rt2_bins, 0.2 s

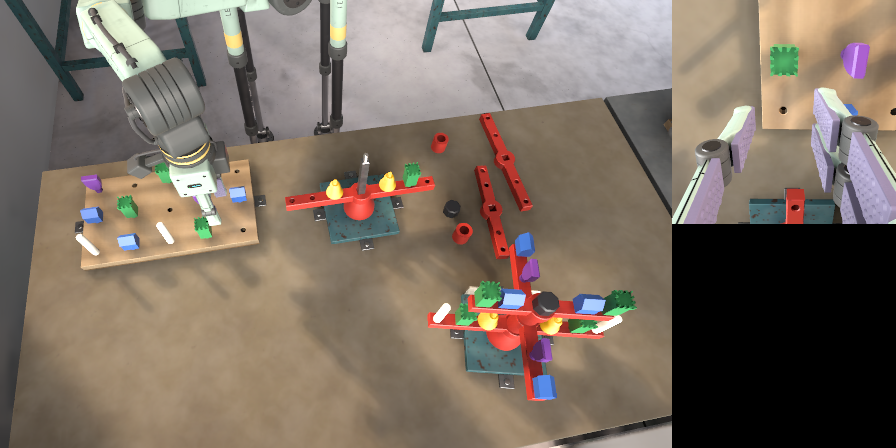R 737 -157 125, 0 0 -100, -100 -6 0, 40. Camera 1126 -23 776, -45 8 -89, 13 99 2

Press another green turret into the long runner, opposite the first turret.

0 129 109 102 128 128 128 170
